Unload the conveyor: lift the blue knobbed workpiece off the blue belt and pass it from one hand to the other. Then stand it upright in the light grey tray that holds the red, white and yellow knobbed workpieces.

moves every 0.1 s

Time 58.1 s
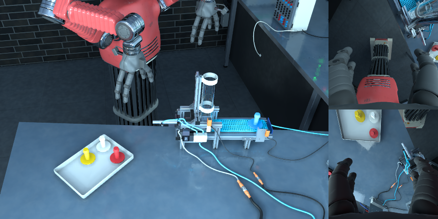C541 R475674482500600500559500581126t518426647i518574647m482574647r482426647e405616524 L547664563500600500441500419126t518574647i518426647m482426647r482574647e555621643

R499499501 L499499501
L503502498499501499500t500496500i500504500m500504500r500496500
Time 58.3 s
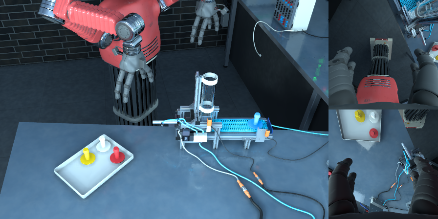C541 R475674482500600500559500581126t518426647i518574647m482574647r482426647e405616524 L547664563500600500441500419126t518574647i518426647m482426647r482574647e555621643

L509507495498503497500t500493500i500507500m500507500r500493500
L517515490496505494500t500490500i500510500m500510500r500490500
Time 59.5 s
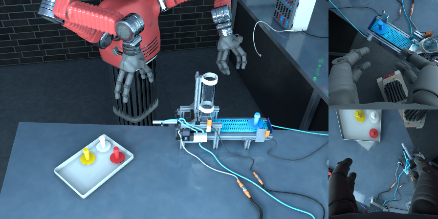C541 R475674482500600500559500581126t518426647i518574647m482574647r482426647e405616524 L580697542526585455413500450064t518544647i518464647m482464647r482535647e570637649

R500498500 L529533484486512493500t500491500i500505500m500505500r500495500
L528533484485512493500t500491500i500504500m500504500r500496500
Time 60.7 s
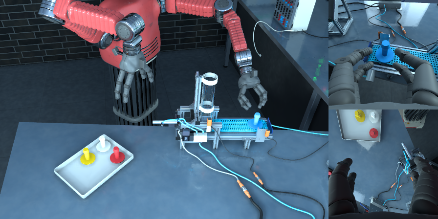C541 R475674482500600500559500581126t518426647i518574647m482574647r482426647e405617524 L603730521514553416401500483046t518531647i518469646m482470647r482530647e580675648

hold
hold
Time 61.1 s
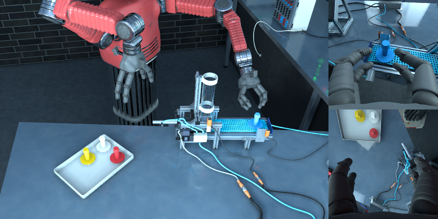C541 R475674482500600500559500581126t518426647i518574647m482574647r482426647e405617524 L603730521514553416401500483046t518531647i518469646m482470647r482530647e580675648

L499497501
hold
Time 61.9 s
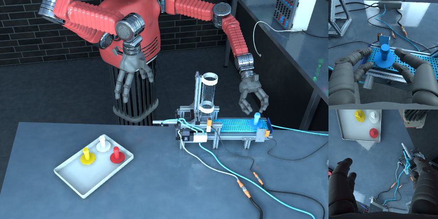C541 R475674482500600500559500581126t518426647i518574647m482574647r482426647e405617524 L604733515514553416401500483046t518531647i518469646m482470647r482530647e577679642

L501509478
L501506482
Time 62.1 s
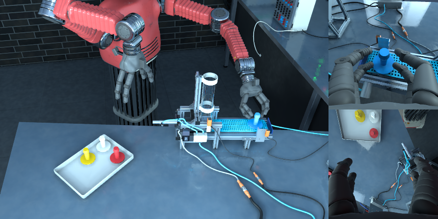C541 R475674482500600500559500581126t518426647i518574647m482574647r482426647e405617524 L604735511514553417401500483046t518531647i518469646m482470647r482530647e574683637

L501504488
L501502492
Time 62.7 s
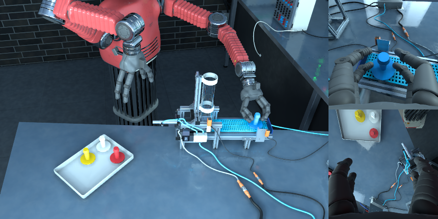C541 R475674482500600500559500581126t518426647i518574647m482574647r482426647e405617524 L604737507514553416401500483046t518531647i518469646m482470647r482530647e571688633

Lt500510500i500490500m500509500r500491500
Lt500525500i500482501m500508502r500492502
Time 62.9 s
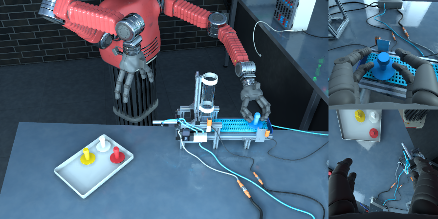C541 R475674482500600500559500581126t518426647i518574647m482574647r482426647e405617524 L604737507515553416401500483055t518536647i518465647m482473647r482527647e571688633

Lt500516502m500508502r500492502
Lt500510502i500487501m500509501r500491501
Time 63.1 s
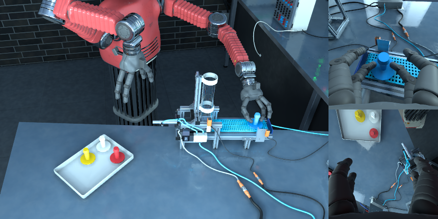C541 R475674482500600500559500581126t518426647i518574647m482574647r482426647e405617524 L604737507515553416401500483081t518550648i518453648m482477649r482523649e571688633

Lt500505502i500491501m500512499r500488499
Lt500507501i500492500m500513498r500487498
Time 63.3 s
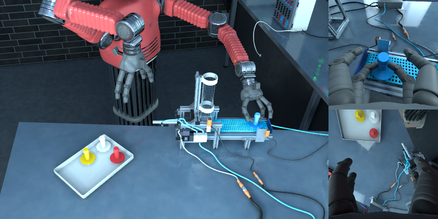C541 R475674482500600500559500581126t518426647i518574647m482574647r482426647e405617524 L604737507515553416401500483086t518551649i518449648m482482649r482518649e571688633

Lt500509500i500492500r500490498
Lt500509499i500493500m500514496r500486496
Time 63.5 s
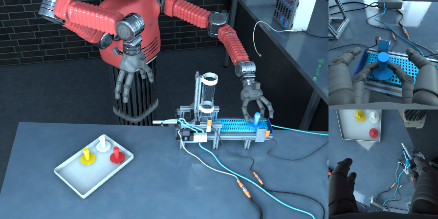C541 R475674482500600500559500581126t518426647i518574647m482574647r482426647e405617524 L604737507515553416401500483099t518558649i518443648m482484649r482516649e571688633

Lt500509500i500494501
Lt500508499i500494500
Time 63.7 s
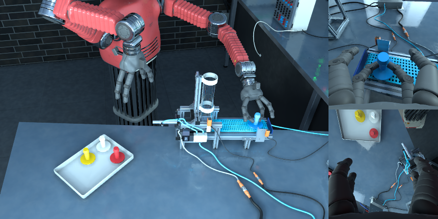C541 R475674482500600500559500581126t518426647i518574647m482574647r482426647e405617524 L604737507515553416401500483109t518564649i518439648m482485649r482515649e571687633

Lt500507499i500494500
Lt500509498i500493499
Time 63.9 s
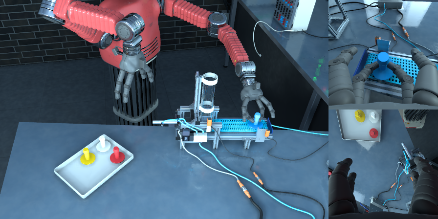C541 R475674482500600500559500581126t518426647i518574647m482574647r482426647e405617524 L604737507515553416401500483117t518568648i518436648m482485649r482515649e571687633

L499497500t500508498i500493499
L499491500
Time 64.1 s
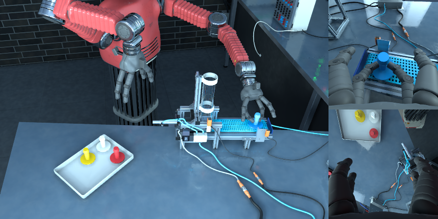C541 R475674482500600500559500581126t518426647i518574647m482574647r482426647e405617524 L604736507515553416401500483126t518574647i518431648m482485649r482515649e571687633

L499482500
L500469501
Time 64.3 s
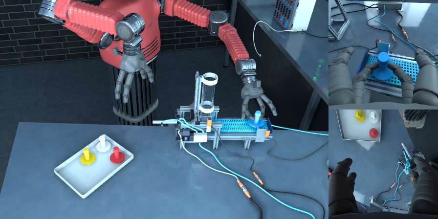C541 R475674482500600500559500581126t518426647i518574647m482574647r482426647e405617524 L604732507515553417401500483126t518575647i518430648m482485649r482515649e571686633

L500459501
L500458501
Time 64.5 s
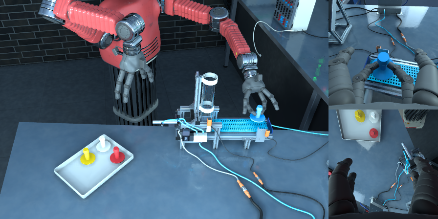C541 R475674482500600500559500581126t518426647i518574647m482574647r482426647e405617524 L605724507515553416401501483126t518575647i518430648m482485649r482515649e572681634

L499465501
L499478501
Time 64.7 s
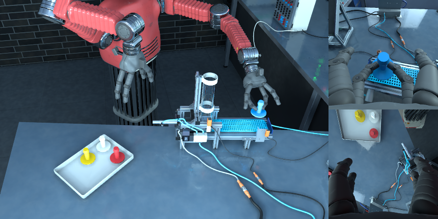C541 R475674482500600500559500581126t518426647i518574647m482574647r482426647e405617524 L605717507515553416401500483126t518575646i518430648m482485649r482515649e573677634

hold
R499499501
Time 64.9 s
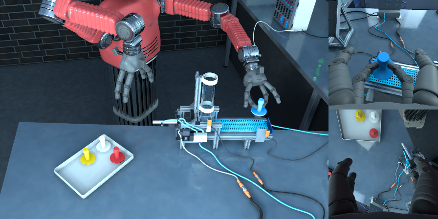C541 R475674482500600500559500581126t518426647i518574647m482574647r482426647e405617524 L604717507515553416401500483126t518575647i518430648m482485649r482515649e573675635

hold
R500498502t500502500i500499500m500499500r500501500 L499496500
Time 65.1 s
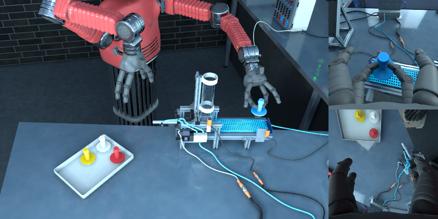C541 R475674482500600500559500581126t518426647i518574647m482574647r482426647e405617524 L604717507515553416401500483126t518575646i518430648m482485649r482515649e573676635

R503495506499497498500t500505500i500495500m500495500r500505500 L497486501500503500500
R507491511498493497500t500508500i500492500m500492500r500508500 L494472502500507500500
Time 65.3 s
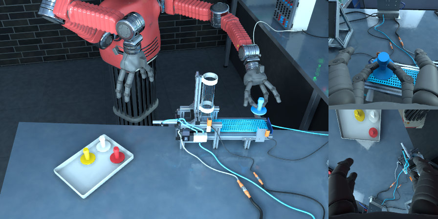C541 R476674483501600499557500582124t518430647i518570647m482570647r482430647e405616525 L604714507512553416401500486126t518575646i518430648m482485649r482515649e573675635

R511487516497489495500t500510500i500490500m500490500r500510500 L490458504500512500500
R514484520496486493500t500510500i500490500m500490500r500510500 L485450504500516500500
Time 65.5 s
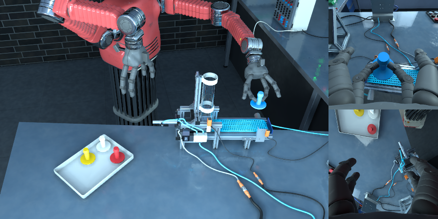C541 R479671486505600497549500587111t518436647i518564647m482564647r482436647e404616525 L601705508504553415400500495126t518575646i518430648m482485649r482515649e573674636

R514484522496484492500t500508500i500489500m500489500r500511500 L482448505500518500500
R514484521497483491500t500506500i500489500m500489500r500511500 L478450505500518501500
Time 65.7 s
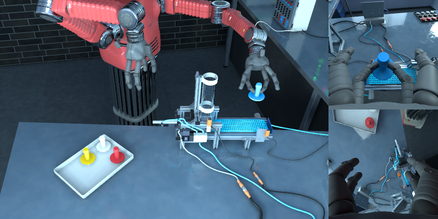C541 R482668490510599495542500591102t518441647i518559647m482559647r482441647e401616526 L598697508496553415400500505126t518575646i518430648m482485649r482515649e573671635

R514484520497483491500t500505500i500489500m500489500r500511500 L474451506500519501500
R514484519498484491500t500506500i500489500m500489500r500511500 L471454506500519500500
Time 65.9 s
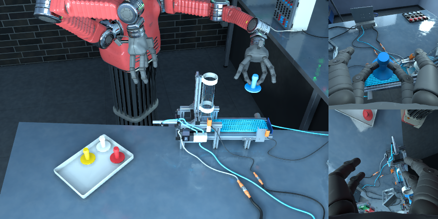C541 R486665494518598494527501596090t518445647i518551647m482551647r482449647e399617527 L592685510482553417402500521126t518575646i518430648m482485649r482515649e572668634

R515485519498484491500t500507500i500489500m500489500r500511500 L467456507500518500500
R515485520499483491500t500508500i500489500m500489500r500511500 L464459508500518500500
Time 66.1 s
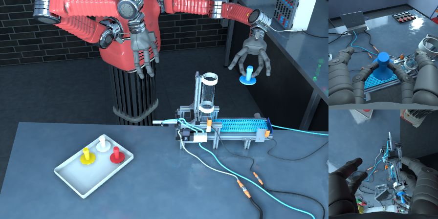C541 R489662498525597496516500599079t518449647i518544647m482544647r482456647e398617526 L585676512472553420406500533126t518575646i518430648m482485649r482515649e570665632

R515485519499483491500t500508500i500489500m500489500r500511500 L460463509500519500500
R516486518500483491500t500508500i500489500m500489500r500511500 L457466510500519500500
